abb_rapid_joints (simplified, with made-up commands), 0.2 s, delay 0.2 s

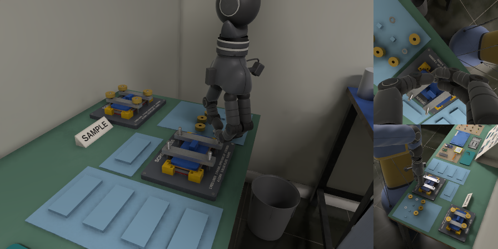R joints 116 15 -108 134 -65 11 33, 478 34 871, 0 0 -100, -100 10 1, 4, tips 0 -16 159, 15 8 159, -15 14 161. Torso joints 563. Camera 114 341 1157, 75 -44 -50, -49 -87 4
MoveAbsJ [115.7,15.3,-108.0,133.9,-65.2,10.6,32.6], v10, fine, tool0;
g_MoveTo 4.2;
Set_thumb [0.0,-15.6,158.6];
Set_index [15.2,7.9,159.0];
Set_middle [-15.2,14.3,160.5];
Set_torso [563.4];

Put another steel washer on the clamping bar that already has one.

MoveAbsJ [115.9,15.1,-108.8,134.0,-64.4,10.3,32.6], v30, fine, tool0;
g_MoveTo 0.0;
Set_thumb [0.0,-13.6,157.3];
Set_index [15.2,7.8,159.0];
Set_middle [-15.2,9.5,158.4];
